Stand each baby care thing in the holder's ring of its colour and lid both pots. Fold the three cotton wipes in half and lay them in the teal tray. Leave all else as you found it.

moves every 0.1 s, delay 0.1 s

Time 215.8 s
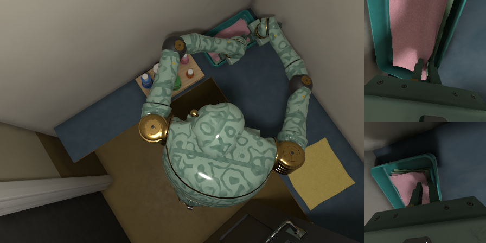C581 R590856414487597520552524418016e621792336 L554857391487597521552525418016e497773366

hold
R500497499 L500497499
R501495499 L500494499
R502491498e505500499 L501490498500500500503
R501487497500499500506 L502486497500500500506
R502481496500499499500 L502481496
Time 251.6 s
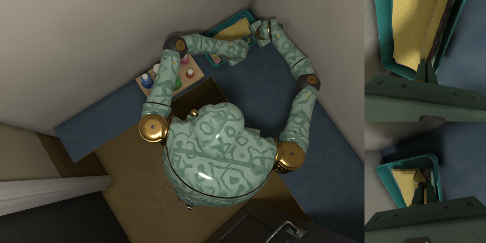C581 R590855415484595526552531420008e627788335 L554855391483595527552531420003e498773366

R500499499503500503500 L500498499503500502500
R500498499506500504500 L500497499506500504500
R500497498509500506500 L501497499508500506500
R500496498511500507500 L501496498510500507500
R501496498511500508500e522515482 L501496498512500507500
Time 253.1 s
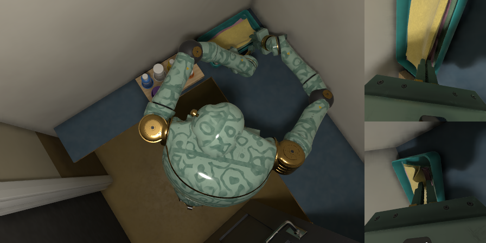C581 R590853413467579552543561434007e643797323 L555852390466579552542562434003e512770361

hold
hold
R500500499500500500497 L500500500
hold
hold
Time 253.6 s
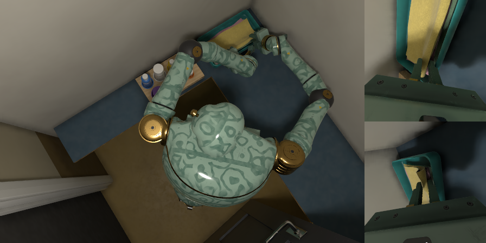C581 R590852413467579552543561434015e643797323 L555852390466579552542562434017e512770361

hold
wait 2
R499499500500500500503
hold
R500499500500500500497
hold
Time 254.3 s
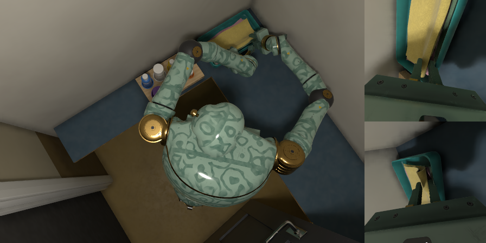C581 R590853413467579552543561434015e643797323 L555853390466579552542562434017e512770361

hold
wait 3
R500499499500500500503
hold
hold
R499500499500500500497
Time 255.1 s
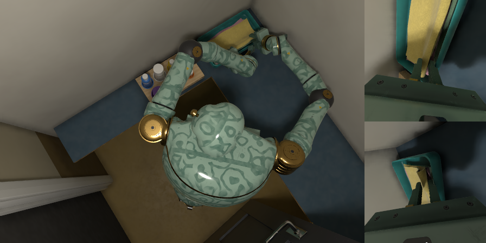C581 R590852413467579552543561433018e643797323 L555853390466579552542562434017e512770361

hold
hold
R500499500
hold
hold
R500499500500500500503
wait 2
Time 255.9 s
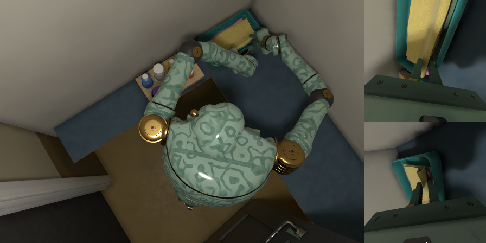C581 R590852414467579551543561433018e643797323 L555853390466579552542562434017e512770361

R500500499500500500497
hold
hold
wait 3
R500499500500500500503
hold
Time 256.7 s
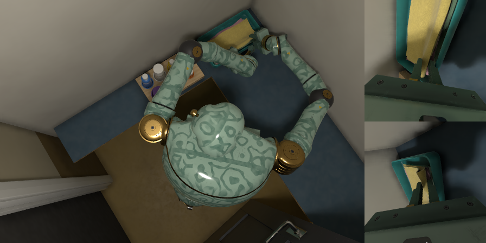C581 R590853413467579551542561433016e643797323 L555853390466579552542562434017e512770361

hold
R499499499501500500497
hold
R500500499500500500500
hold
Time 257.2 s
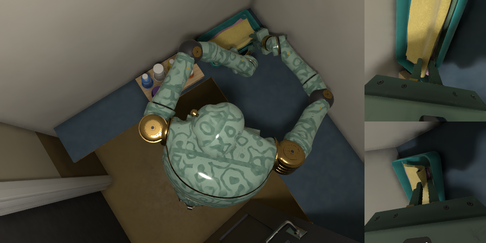C581 R590853413467579552542562434015e643797323 L555853390466579552542562434017e512770361

hold
hold
R500499500500500500503
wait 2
R500499499500500500497
hold
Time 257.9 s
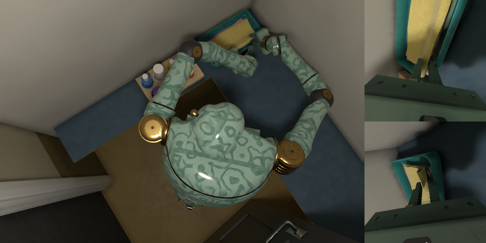C581 R590853413467579552542562434018e643797323 L555853390466579552542562434017e512770361

hold
L500499499
R500497499 L501497498
R501494497500500500504 L502495496
R503491494 L503491494
R505487492500500500505 L504486493500500499507
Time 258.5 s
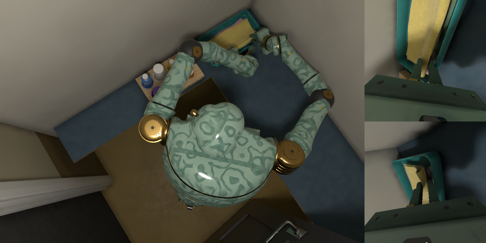C581 R591851413467579552542562434019e645796322 L555851389466579552543561434017e512768361

R506483490498500499500 L506482490498500498500
R507479488496499498507 L507479488496500498507
R508478487494499496500 L507478488495500497500
R508478487493500495507 L508479487493500496507
R508479487493500495500 L508479487493500495500
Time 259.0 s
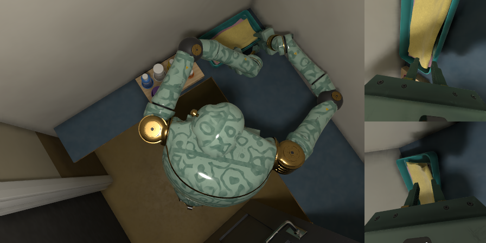C581 R595841407470583546545556430038e650787320 L559841383470583547545555430038e511760361

R508479487493500496505 L508479487493500495504
R507481489493500496500 L506481489494500496500
R505485491494500497500 L505485491495500498500
R503490494496500498500 L504490494496500498500
R503493496498500498500 L503493496
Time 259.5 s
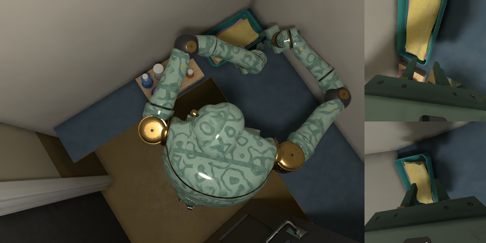C581 R598831401475590537548544424043e651779321 L563831377477590537548544424042e508755361

hold
L500498499500499500503
hold
hold
hold
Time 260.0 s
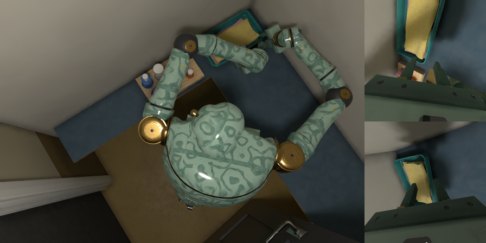C581 R599830401477590536549543424043e651778321 L563830377477591536549543424045e508754361

hold
R499501501499500500497
R498503504498500499490
R497507508496500497500
R495511512495500496487
R493514517494500496500
R493517520492500495490
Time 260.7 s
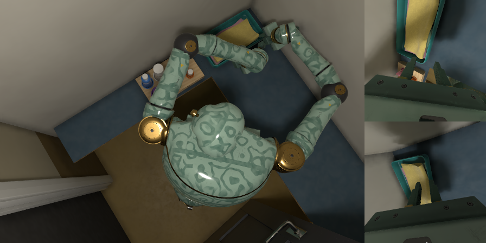C581 R597834405480594529550535421020e642778328 L563830377477591536549543424045e508754361

R493519520492500494500
R493520518493500494500
R495519513494500496500
R497517508496500497500
R499513504498500498500 L500500499
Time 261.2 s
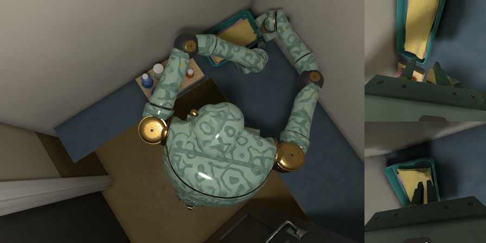C581 R594845414488598516553519417009e622781338 L563830377477591536549542424045e508754361

R499508502499500499503
R499503501500500499503
R500501500500500499495
hold
hold
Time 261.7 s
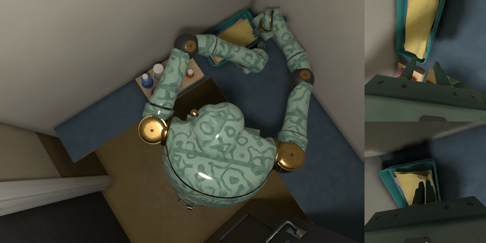C581 R594848415490599514553517417005e619782339 L563830377477591536549542424045e508754361

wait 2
R500500500501500500500
R500503500
R500505500
R500505500
R500505500
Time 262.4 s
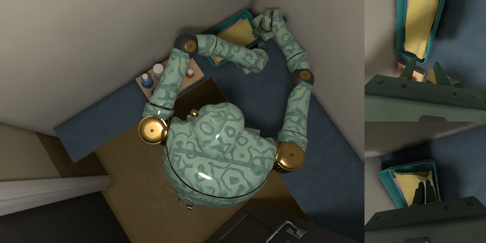C581 R594850415490598515553518417005e619783339 L563830377477591536549542424045e508754361

R499505500
R499505500
R500505499
R500505499
R500505500
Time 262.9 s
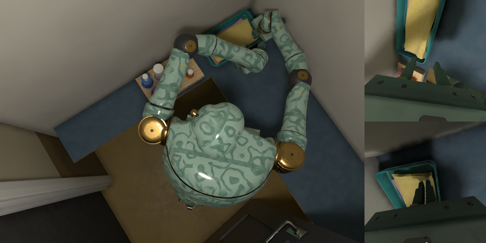C581 R594853415490598515554518417005e618785339 L563830377477591536549542424045e508754361

R500505500
R500505499
R500505499
R500505500
R500505500
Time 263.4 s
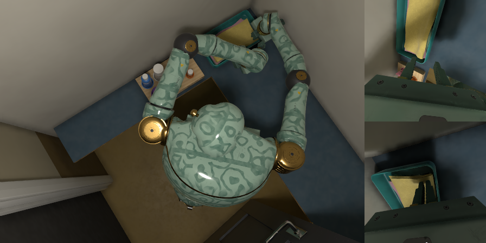C581 R594856415490598515554518417005e617787339 L563830377477591536549542424045e508754361

R499505499
R499503499
R500501500
hold
hold
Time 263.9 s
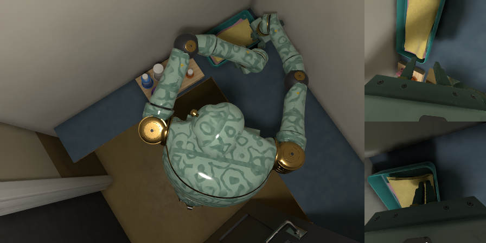C581 R594858416490598515554518417005e615788339 L563830377477591536549542424045e508754361

hold
R500496499 L500499499
R500491498 L500498498499501500500
R501483498 L501498497
R501476497500500500509 L501497496499500499505
R503470492501500500500 L502495493499500499500
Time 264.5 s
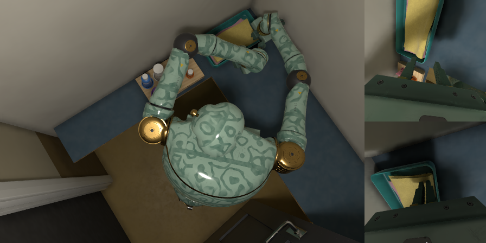C581 R594853415490598515553518417008e619784338 L563830376477591535549542423045e508754361

R505467486502500501514 L503494491499500499506
R507466480503500502500 L504492488498500499500
R508468477503500503513 L504491487498500499503
R509470475503500503500 L504491487
R509472474503500503510 L504492487499500500503
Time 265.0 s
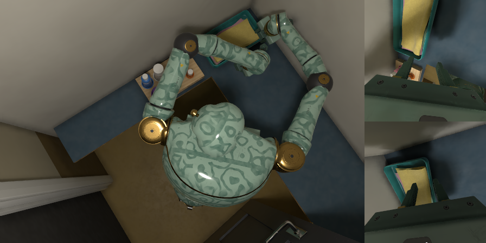C581 R597836406488597520553523418041e639774330 L565826370479592532550538422058e508750359

R510475472503500503500 L504493487498500499500
R511478469503500502510 L504492485498500499505
R511480467503500502500 L505491482
R511482467502500502506 L507490480499500499503
R510485472502500502500 L507490482
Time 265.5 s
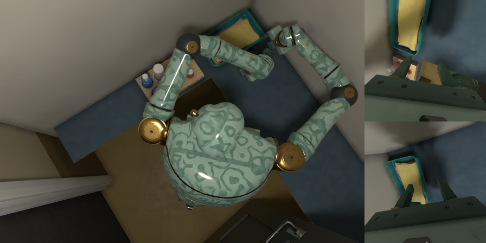C581 R603824390484595527551531420067e656770316 L568822362480593530550536421069e511746357

R508488478502500502500 L505492485498500499500
R505492484 L503495490
R503494490 L502497493
R502497495
R501499498500500500503 L500499499
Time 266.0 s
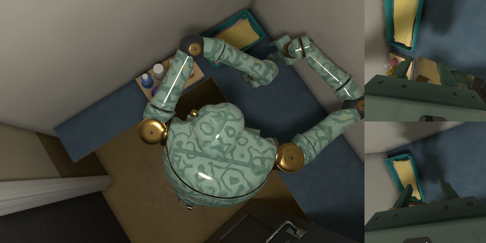C581 R606819381482594529551534421067e662768309 L570819356482594529550534421069e513744355

hold
hold
hold
hold
hold
